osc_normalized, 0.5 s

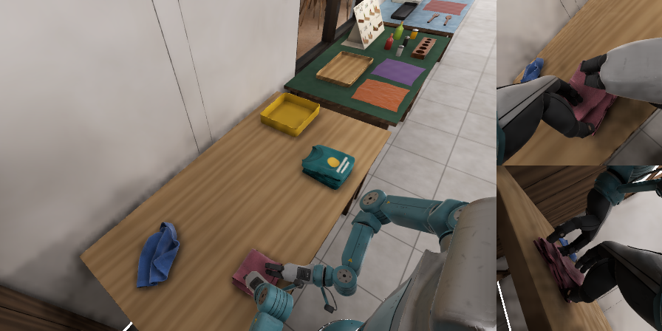R 446 10 836, 66 5 -75, 64 49 60, 46, tips 15 16 124, 21 77 125, 4 77 125. L 449 88 835, -12 -5 -99, -98 16 11, 50, tips 15 -15 124, 21 -79 125, 4 -82 125. Base. Camera 290 262 1719, 45 -49 -75, -78 -62 -7

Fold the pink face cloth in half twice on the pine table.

[0.000, 0.000, 0.000, 0.000, 0.000, 0.000, 0.01, 0.000, 0.000, 0.000, 0.000, 0.000, 0.000, 0.000, 0.000, 0.000, -0.032, 0.003, 0.006, 0.001, 0.024, 0.019, 0.00, 0.000, 0.000, 0.000, 0.000, 0.000, 0.000, 0.000, 0.020, -0.003, 0.000, 0.000, 0.000]
